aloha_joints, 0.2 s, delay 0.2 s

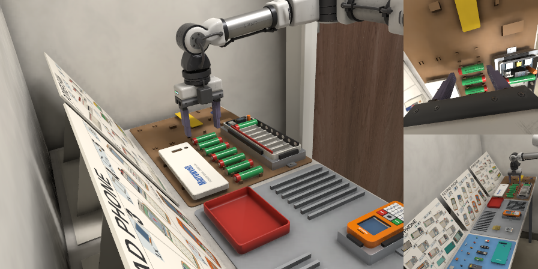R joints 79 93 -96 99 -88 84 -95, 690 -258 41, 0 0 -100, -91 -42 0, 72. Torso joints 610. Base. Camera 670 556 405, 3 -90 -43, -99 2 -10
[1.385, 1.617, -1.668, 1.735, -1.539, 1.468, -1.653, 0.65, 0.610, 0.000, 0.000, 0.000]

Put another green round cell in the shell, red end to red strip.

[1.380, 1.599, -1.691, 1.732, -1.561, 1.448, -1.650, 0.65, 0.610, 0.000, 0.000, 0.000]
